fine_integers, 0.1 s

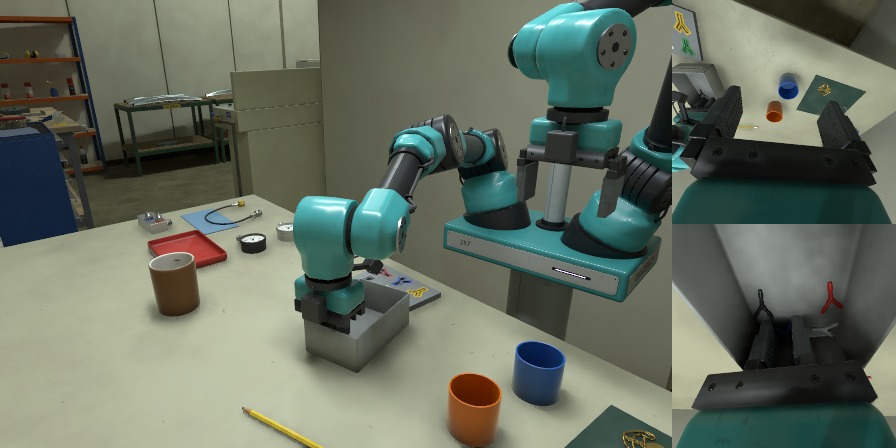R 829 5 20, 0 0 -100, -20 98 0, 21. L 605 239 245, 0 0 -100, 0 100 0, 94. Camera 1231 455 435, -64 -68 -35, -72 69 -3
82863,466,1992,-3099,31225,0,2092,60510,23940,24506,2,31416,0,9400

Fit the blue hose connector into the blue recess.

82863,467,4492,-3106,31218,3,1849,60501,23941,24510,1,31415,0,9400
